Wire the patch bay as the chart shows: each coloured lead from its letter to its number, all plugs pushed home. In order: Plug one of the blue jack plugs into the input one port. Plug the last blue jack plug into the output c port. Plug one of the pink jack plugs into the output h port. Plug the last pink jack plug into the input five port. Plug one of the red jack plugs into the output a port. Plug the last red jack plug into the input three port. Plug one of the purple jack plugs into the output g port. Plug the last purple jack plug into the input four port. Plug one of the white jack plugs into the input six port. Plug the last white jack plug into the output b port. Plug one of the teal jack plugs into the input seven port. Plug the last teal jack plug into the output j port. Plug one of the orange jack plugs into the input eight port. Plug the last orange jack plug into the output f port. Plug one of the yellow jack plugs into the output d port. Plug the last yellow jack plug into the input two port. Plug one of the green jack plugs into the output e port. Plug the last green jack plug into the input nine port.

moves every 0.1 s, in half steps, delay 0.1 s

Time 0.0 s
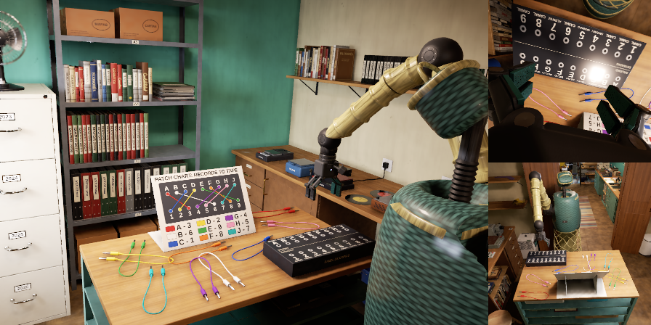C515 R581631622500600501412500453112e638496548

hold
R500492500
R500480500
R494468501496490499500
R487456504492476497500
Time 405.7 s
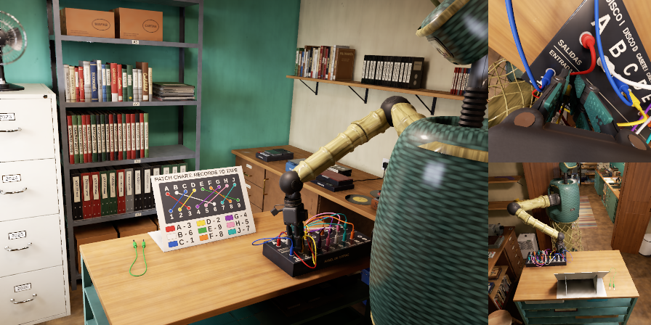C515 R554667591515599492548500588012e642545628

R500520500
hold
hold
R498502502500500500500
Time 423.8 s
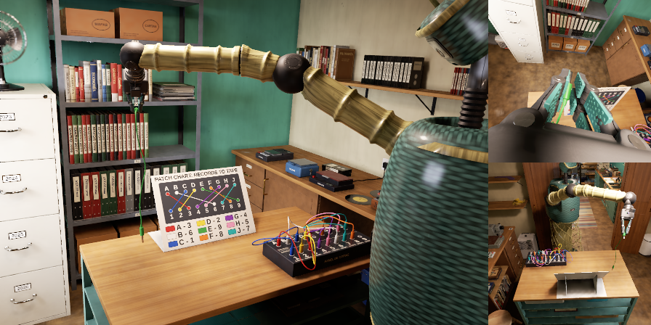C515 R405547608483570569597500525012e534512554

hold
hold
hold
hold
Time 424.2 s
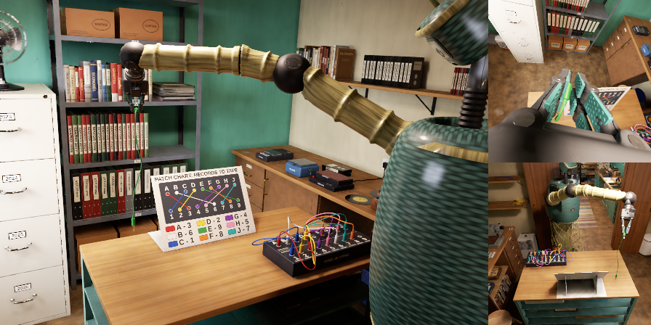C515 R405547608483570569597500525012e534512554

hold
hold
hold
hold
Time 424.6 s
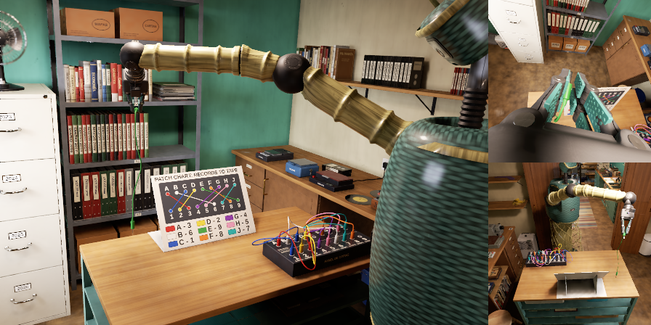C515 R405547608483570569597500525012e534512554

hold
hold
hold
hold
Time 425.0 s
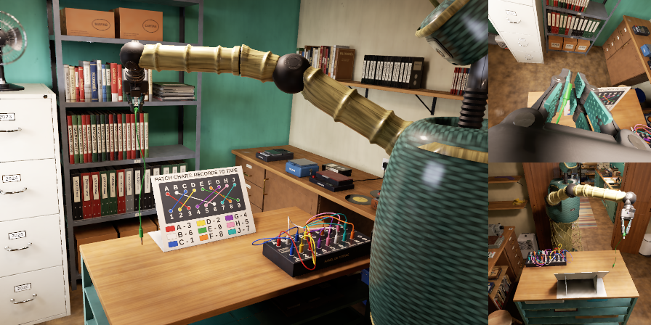C515 R405547608483570569597500525012e534512554

hold
hold
hold
hold
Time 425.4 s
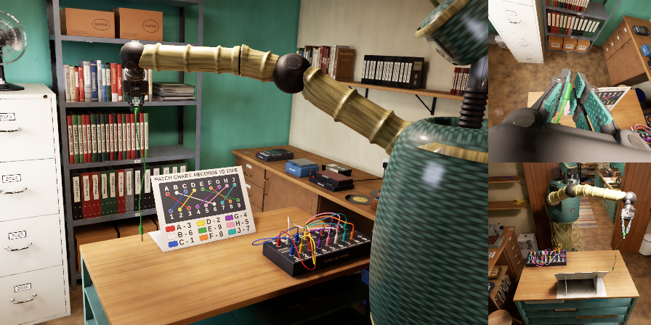C515 R405547608483570569597500525012e534512554

hold
hold
hold
hold
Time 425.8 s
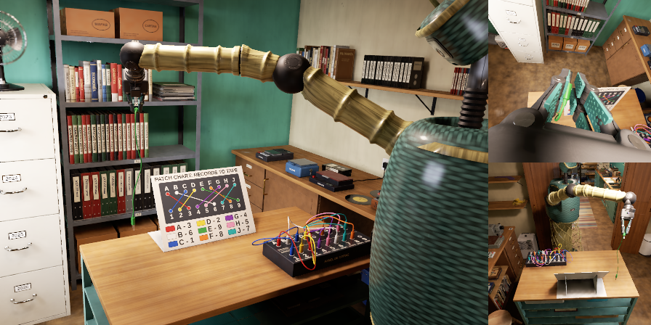C515 R405547608483570569597500525012e534512554

hold
hold
hold
hold
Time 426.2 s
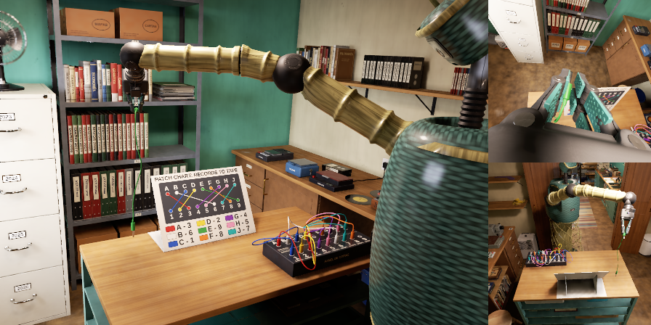C515 R405547608483570569597500525012e534512554

hold
hold
hold
hold
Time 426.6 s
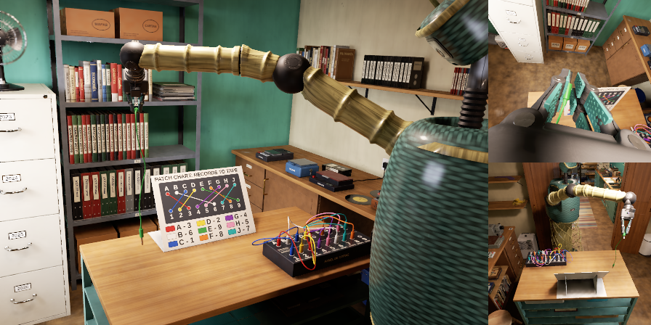C515 R405547608483570569597500525012e534512554

hold
hold
hold
hold
